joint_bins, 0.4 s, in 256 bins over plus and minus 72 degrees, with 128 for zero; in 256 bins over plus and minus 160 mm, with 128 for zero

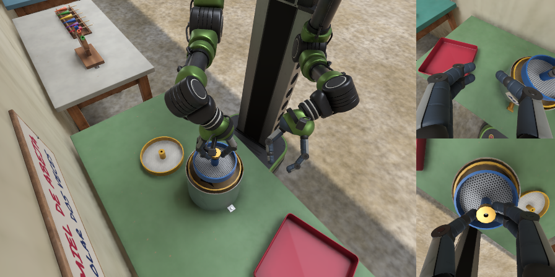R joints -34 43 57 41 -100 94, 559 186 229, 0 0 -100, 60 -80 0, 25, tips 0 -22 145, 12 20 146, -12 20 147. L joints 37 -16 128 55 -84 57, 477 353 255, 74 19 -64, 25 -97 0, 36, tips 0 27 146, 12 -26 147, -12 -26 147. Torso joints 699. Base. Camera 872 429 840, -45 -39 -81, -66 75 0

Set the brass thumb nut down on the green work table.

128 128 129 128 127 127 18 128 130 128 128 126 128 128 126 128 128 128 128 128 128 128 74 128 128 128 128 128 128 128 128 128 128 128 128 128
